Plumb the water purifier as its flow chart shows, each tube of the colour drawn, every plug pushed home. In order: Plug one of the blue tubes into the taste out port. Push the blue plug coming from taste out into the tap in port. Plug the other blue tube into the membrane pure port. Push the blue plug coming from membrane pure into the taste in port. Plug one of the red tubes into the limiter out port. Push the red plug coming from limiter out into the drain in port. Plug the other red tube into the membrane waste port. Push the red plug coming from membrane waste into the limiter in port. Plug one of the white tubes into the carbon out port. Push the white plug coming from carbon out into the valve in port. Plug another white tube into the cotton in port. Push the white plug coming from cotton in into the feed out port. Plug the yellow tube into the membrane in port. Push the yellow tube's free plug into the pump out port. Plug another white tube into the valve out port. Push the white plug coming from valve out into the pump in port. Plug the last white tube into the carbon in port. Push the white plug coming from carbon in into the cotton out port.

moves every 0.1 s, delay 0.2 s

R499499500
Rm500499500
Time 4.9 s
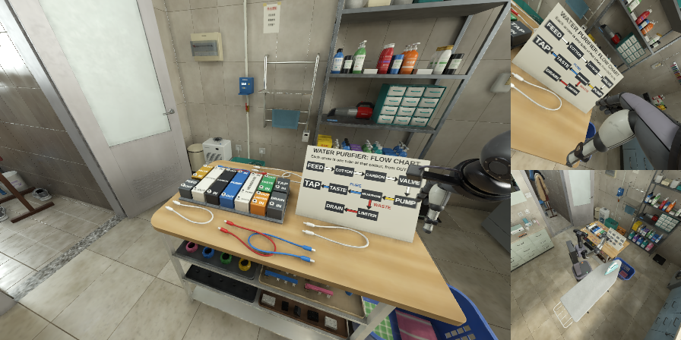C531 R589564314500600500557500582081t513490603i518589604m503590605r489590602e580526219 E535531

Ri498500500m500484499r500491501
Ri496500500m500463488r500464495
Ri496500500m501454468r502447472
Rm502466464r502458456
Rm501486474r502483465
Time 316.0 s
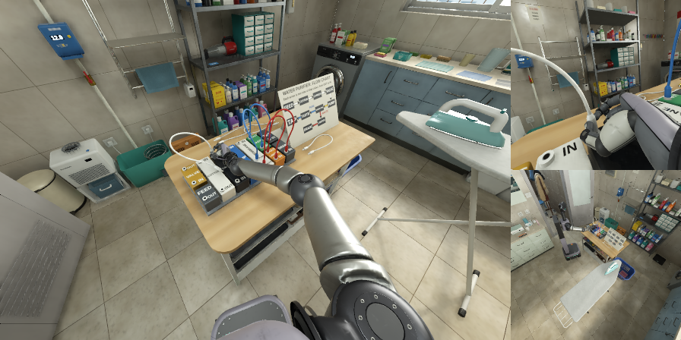C548 R450629397415545527520479596003t519528591i516548592m506538553r492536547e534591316 E482548

R498511498501499499500
R497510498501500499500
R497510497502500499500
R498510496503500499500
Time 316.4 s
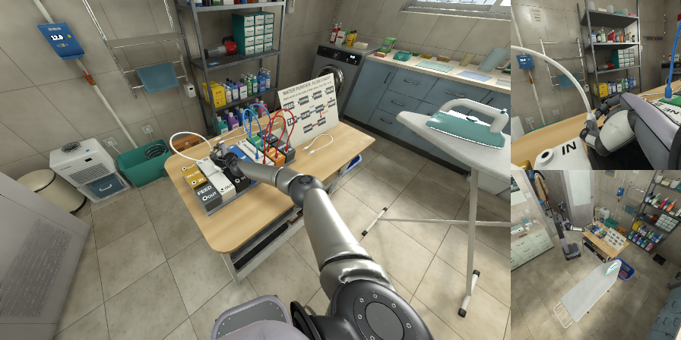C548 R450630397415545528519477595002t520529591i516548592m506538553r492536547e534592315 E482548

R498509496503499499500
R498509496502499499500
hold
hold
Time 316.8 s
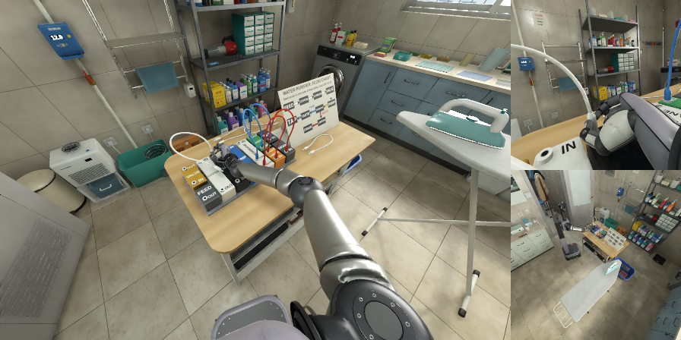C548 R450630397416545530519473594002t520529591i515549592m506538553r492536547e535593315 E482548

hold
R499507498492499501500
R500505499486499502500
R501503499485499502500
R502501498488500501500
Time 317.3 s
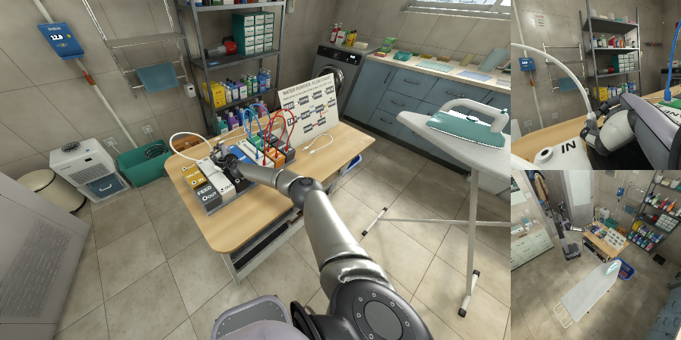C548 R450630396415544530519474595001t521529591i515549592m506538553r492536547e535593315 E482548

hold
R500501496
R498502495
R496502495500500500500
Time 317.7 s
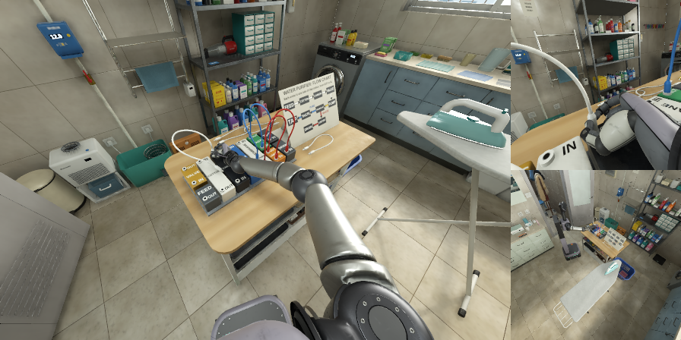C548 R451630396415547523519488597002t520529591i515549592m506538553r492536547e535587316 E482548

R494503496501499500500
R493503498
R494504499501499500500
R495504500
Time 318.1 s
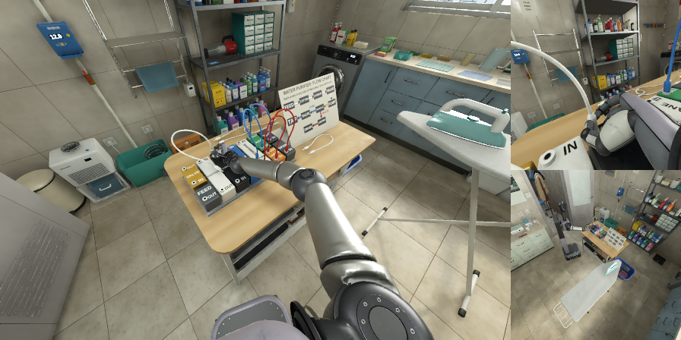C548 R451630396415547523520488597002t519529591i515549592m506538553r492536547e535587316 E482548

R496505500501500500500
R498506500502500499500
R499506498502500499500
R500507497502499499500
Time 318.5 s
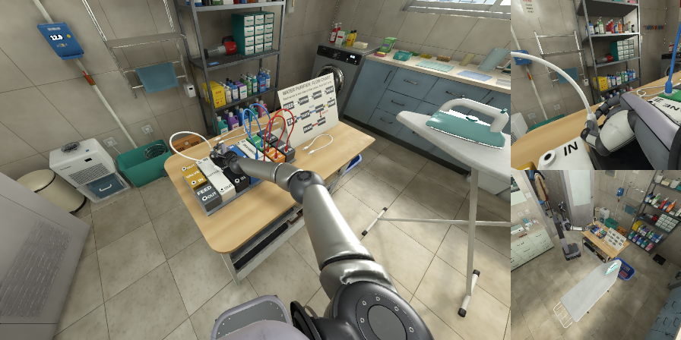C548 R450630397415546524519486597002t519529591i515549592m506538553r492536547e533588316 E482548

R499508496502499499500
R499509496502500499500
R498509496503500499500
R497511497
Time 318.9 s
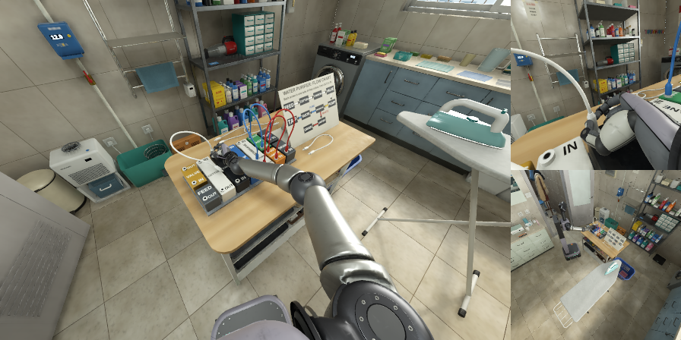C548 R451630396415546525519482597002t520529591i515549592m506538553r492536547e535590316 E482548

R496511498502499499500
R496512499
hold
R497512498
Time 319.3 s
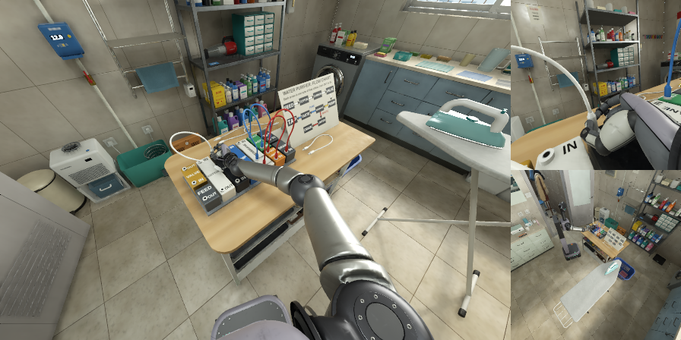C548 R450630397415545528520479596001t520530591i515549592m506538553r492536547e534591315 E482548

hold
hold
R498511498
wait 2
R499504499499500500500
R500498499500501500500t499519488i504479486
R500497499t499507496i501492496
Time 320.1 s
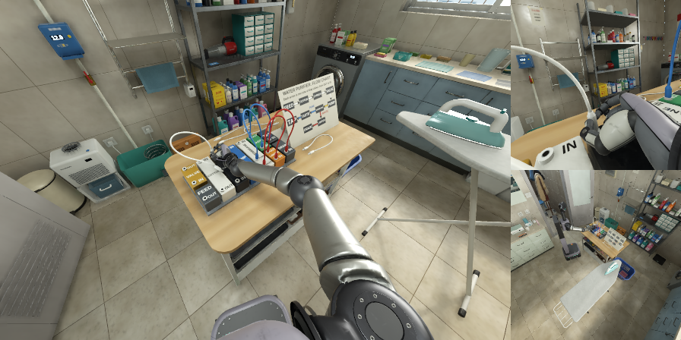C548 R450630397415545528519478596001t521530590i515549592m506538553r492536547e534592315 E482548

Rt500499500i500501500
Rt500498500i500502500
Rt500497500i500503500
Rt501496500i500504500
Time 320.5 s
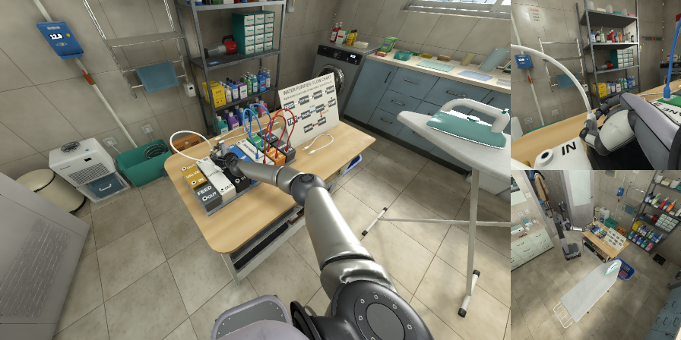C548 R451629396416545528520478595003t521529591i515549592m506538553r492536547e535591315 E482548

Rt497494500i499506500m500499504r500499504
Rt495496500i499504499m500498506
Rt495498500m500499507r500499505
Rt497500500m500500505r500499504
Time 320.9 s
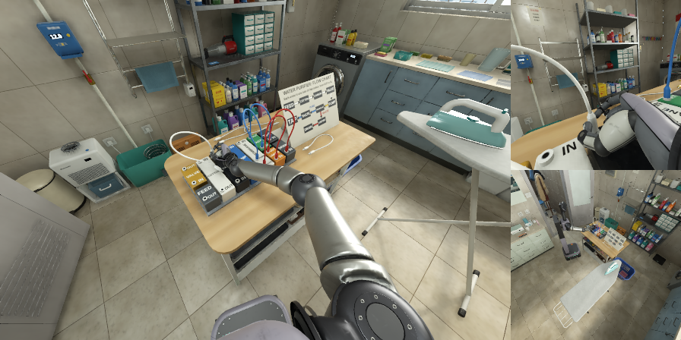C548 R451630396416545528520478595009t520524591i515555592m506537554r492535548e535591315 E482548

R500499499t498499500i500502500m500501503r500499504
R505496498m500501502
R510493497
R514491496t499499500
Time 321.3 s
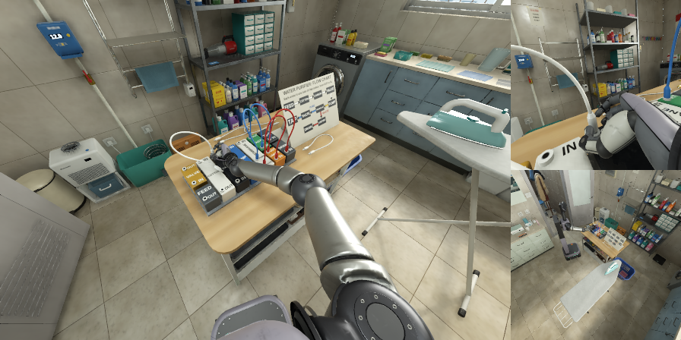C548 R451630396416545528520478595012t515522591i514557591m506536561r492534554e535591315 E482548

R514491496
R510494497
hold
hold
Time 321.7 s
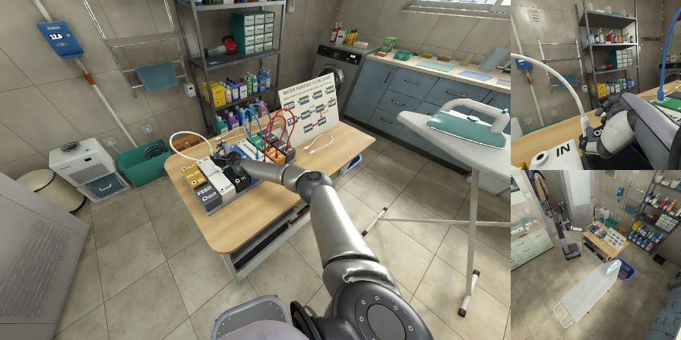C548 R455627395416545529520478595014t514521591i514558592m506537562r492534555e540588315 E482548

hold
R498499499496503499500
R497500498492506499500e494487503
R495500498487510499500
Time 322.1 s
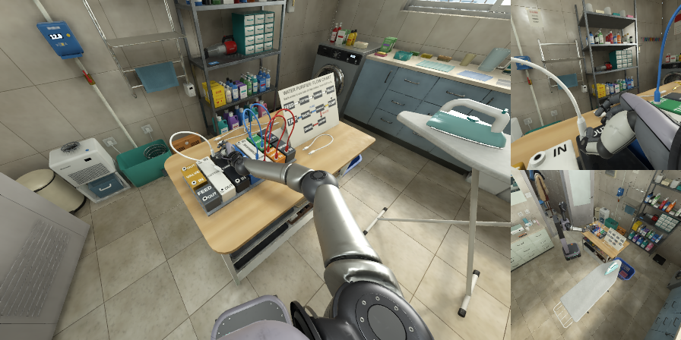C548 R456627395416545528520478595014t514521591i514558592m506537562r492534555e542588315 E482548

R495502498485512499500
R493501499485512499500
R491502500488510499500
R488501502492507499500
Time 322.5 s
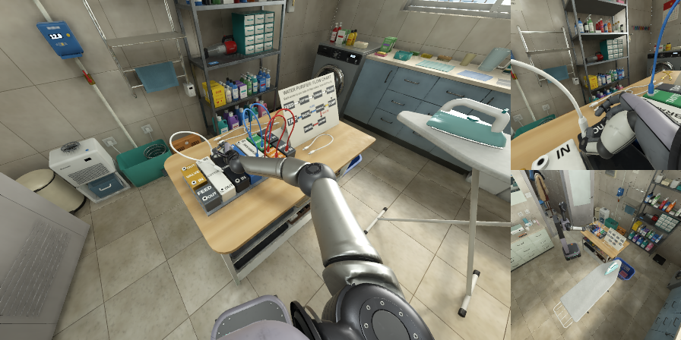C548 R455627395419550531531492595014t514521591i514558592m506537562r492534555e539582317 E482548

R488502503
R491500502
R495500501
hold
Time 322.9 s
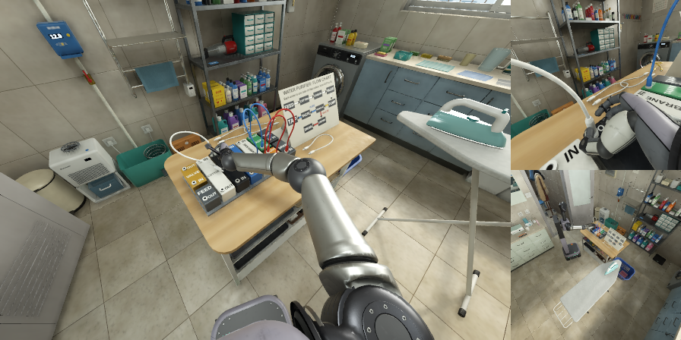C548 R451628396422554532538500592014t514521591i514558592m506537562r492534555e532578317 E482548

Rt500504500i500496500
Rt500505500i500495500
Ri500495500
Ri501495500
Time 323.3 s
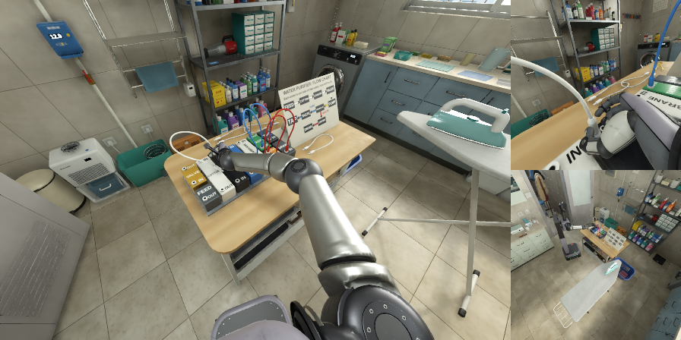C548 R451628396422554532538500592012t514523591i514556592m506537562r492534555e530578317 E482548

Rt500497500i501495500
Ri501495500
Ri500495500
Ri500495500
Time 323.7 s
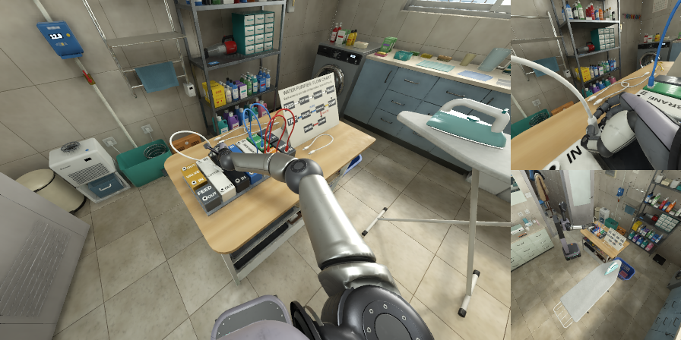C548 R451628396422554532538500592007t514524591i515550592m506537562r492534555e530578317 E482548

Rt500501499i500499499
Rt501505499i501497498m500500499r500500499
R499499498t501508497i501494496m500500497r500500498
Rt501509496i502492495r500500497
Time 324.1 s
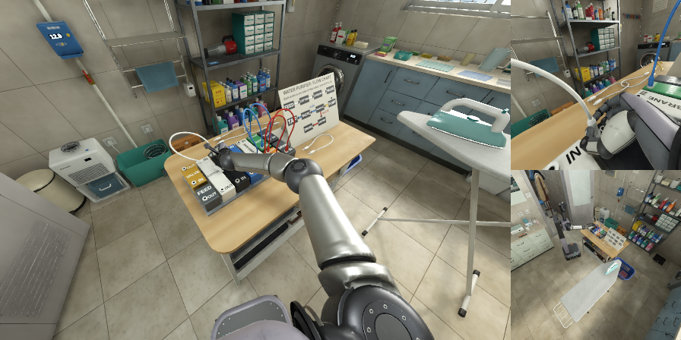C548 R451628396422554532538500592007t514522590i515547592m506537562r492534555e530578317 E482548

Rm500500497
R500499499501500502500t501509496i502489494m500500497r500500498
R501499499502500504500t500508497r500500498
R501499499502500504500i501490494m500500497r500500498
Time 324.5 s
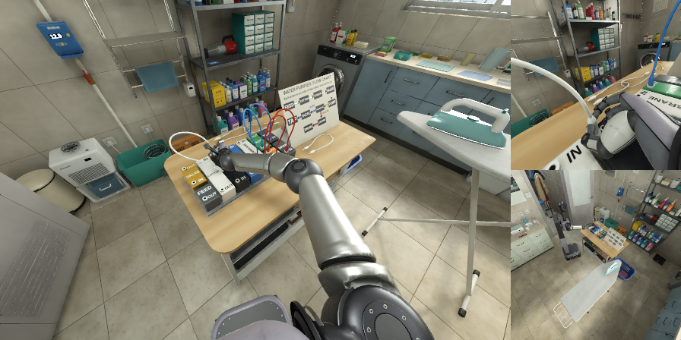C548 R451629396422554532538500592004t515526590i518547592m506537558r492534552e530578317 E482548

hold
R500500499500500501500i502489493m500500498r500500498
Rm500500498
hold
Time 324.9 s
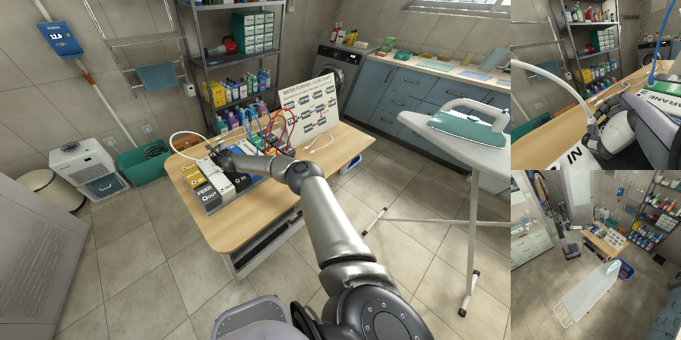C548 R451628396420550533538500592004t515526591i515547592m506537555r492534550e531580317 E482548

Rm500501498r500501499
hold
Rt501511494i499488492
R500499500502500499500t502520489i501482486m500500501r500501500
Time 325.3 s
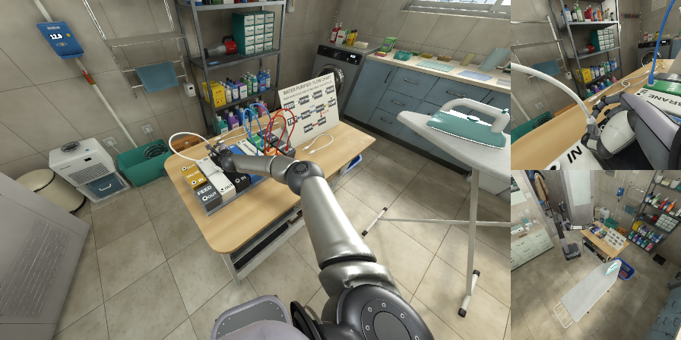C548 R451628396420550533538500592004t515525591i519546592m506538553r492534548e531580317 E482548

R500501500504500499500t503525483i503477479r500501499
R500503499505500498500
R501505498506500498500t504527481i506475477
R501506498506500497500m500500499r500501499
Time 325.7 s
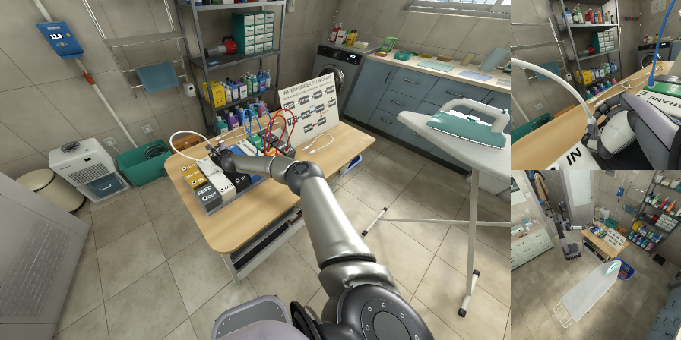C548 R451628397420550534538498592004t515526591i516547592m506538553r492535548e531581317 E482548

R501507497505499497500
R501507498504499498500
R500508498504499498500
R498509499504500498500
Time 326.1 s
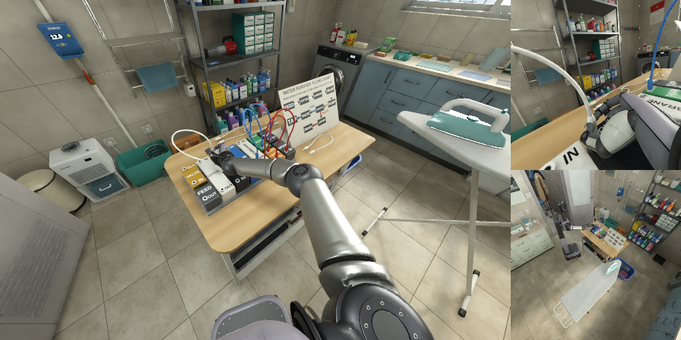C548 R451629397422550538538490592004t518526591i516547592m506538553r492536547e531583317 E482548

R497509499504500498500
R496510499503500498500
R496511498503500498500
R497511498503500498500
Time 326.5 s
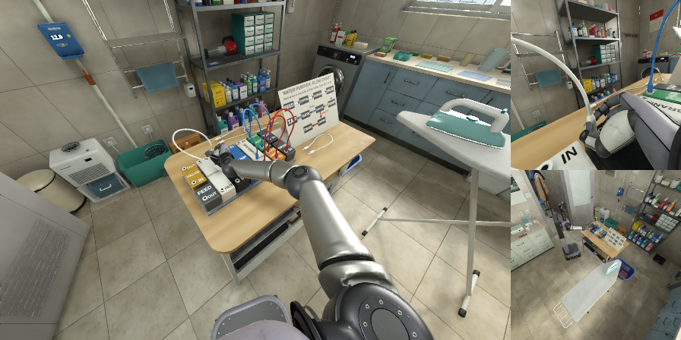C548 R451629397422549540538484591003t519526591i516547592m506538553r492536547e531584317 E482548

R498511497503499498500
R499511497502499498500t497525481i506475478
R499512497
hold
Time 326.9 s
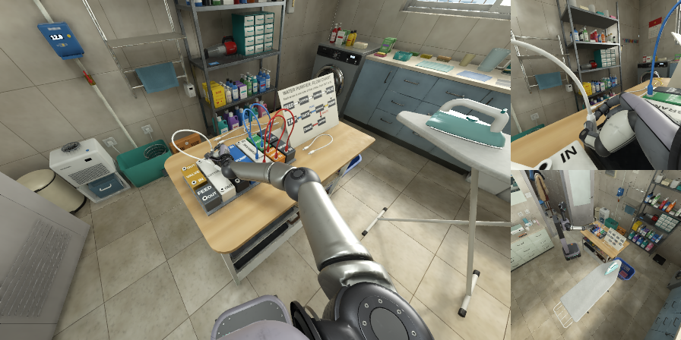C548 R451630397423548543538480590003t520527591i516547592m506538553r492536547e530586317 E482548

R498512499500500499500t498526481i506475479
R498509498501500499500
R498508497503500498500
R498508497503499498500
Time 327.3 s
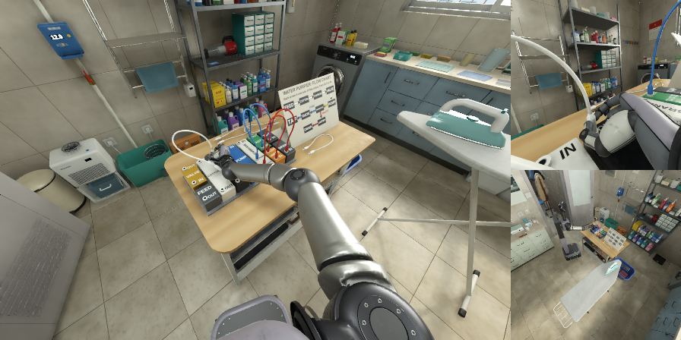C548 R451630397424548543537478590003t520527591i516547592m506538553r492536547e530586316 E482548

R498508496503499498500
hold
hold
hold
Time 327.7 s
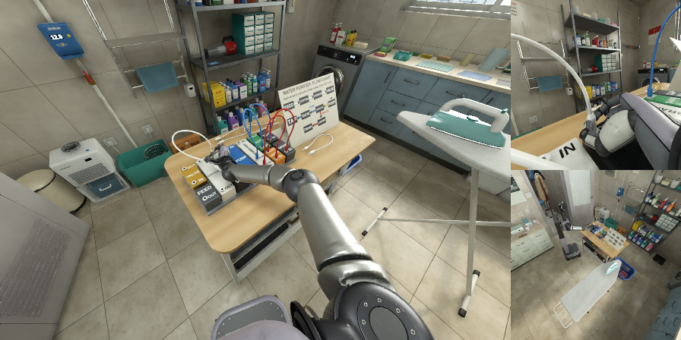C548 R451630397424547545537474589002t520528591i515547592m506538553r492536547e530587316 E482548

hold
R499503498500500499500
R500499499500500500500t499520486i505479484
R500498499t499508496i502492496
Rt500499500i500501500
Rt500498500i500502500
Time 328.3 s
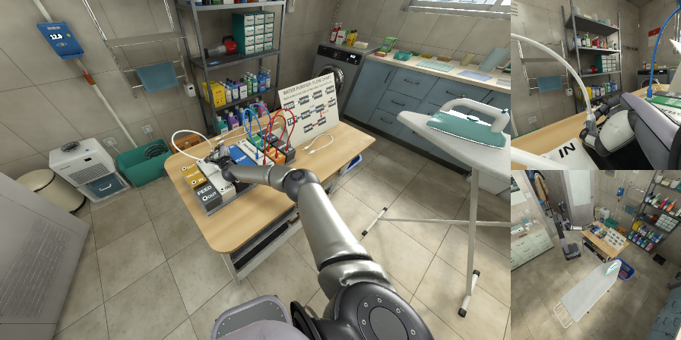C548 R452630397425548546537473589003t521527591i515547592m506538553r492536547e530587316 E482548

R499498499t500497500i499503500
Rt500496499i499504499
Rt496494500i498509499m500499504r500499504
Rt495497499i499506499m500498506r500497505
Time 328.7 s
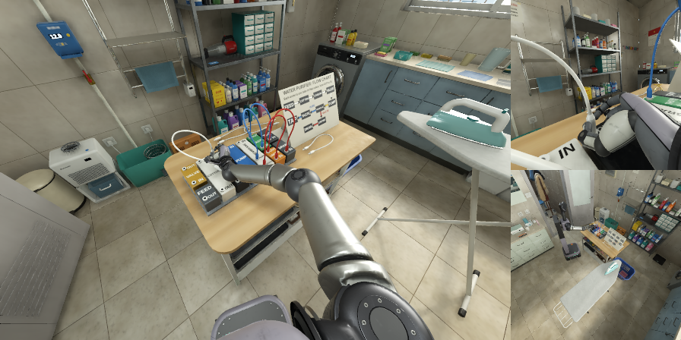C548 R452630396425547546537474589007t521524591i515550593m506538553r492536547e531586316 E482548

Rt496500500m500499507r500498506
Rt497502500m500500505r500499505
R500499499t498500500i500502500m499500504
R504497497r500500502
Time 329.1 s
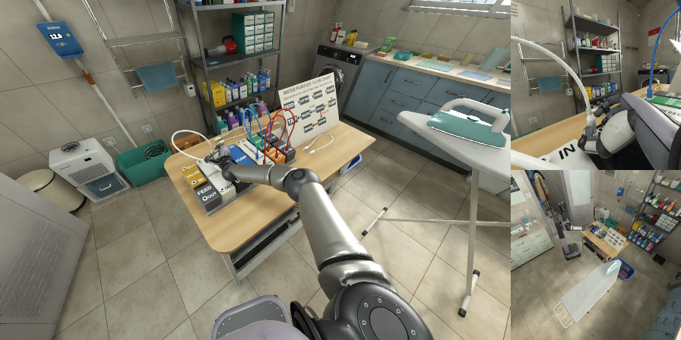C548 R452630396425547546537474589013t516521591i514557592m506536559r492534552e531586316 E482548

R510494495i500501500m500500501
R519489491
R524485488e535489501
R524485488
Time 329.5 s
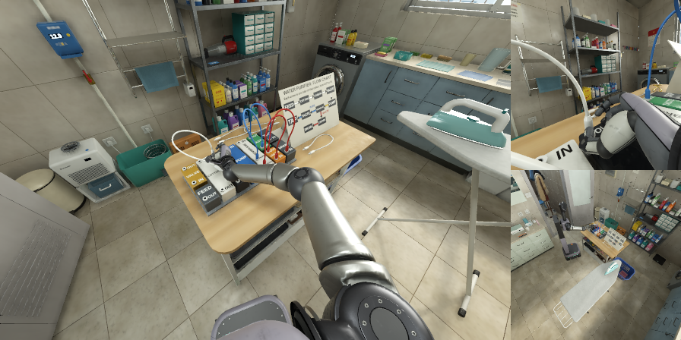C548 R454629396425547546537473589014t515521591i514558592m505536562r492534555e533586316 E482548

R519488490500500500500
R511493494
hold
hold
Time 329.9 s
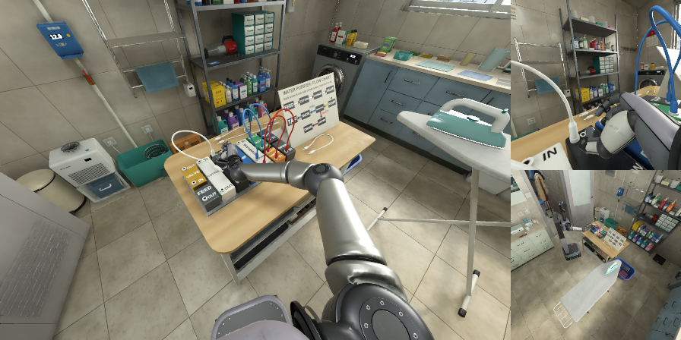C548 R461625392425547546537474589014t515521591i514558592m505536562r492534555e543582316 E482548

hold
R500497497497500498500
R501494494494499496500
R502491490489498493500
R502491487485496491500
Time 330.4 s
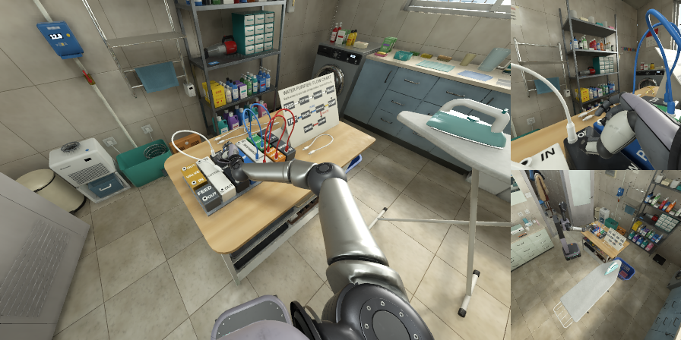C548 R462624392425548545537474589014t515521591i514558592m505536562r492534555e545581316 E482548

R503492487481495488500
R502495488480495487500
R502496488480495486500
R501497488480495486500e484464497
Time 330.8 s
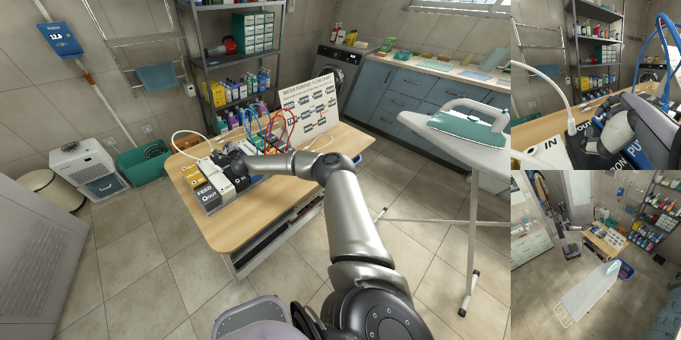C548 R463623388429561534532485594014t515521591i514558592m505536562r492534555e546572316 E482548

R502497489481495486500
R501497489481495486500
R501497489481495486500
R501498488481495486500
